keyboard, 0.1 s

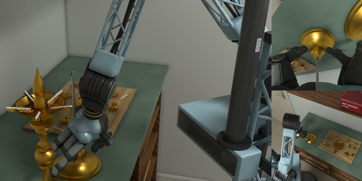R -144 686 978, -20 95 22, -75 0 -66, 57, tips 0 -41 165, 30 124 157, 0 39 167, -30 125 157. Base. Camera 756, 1 43 90, 100 -3 0

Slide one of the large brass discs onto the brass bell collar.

> d18 r5 w5 k2 l2
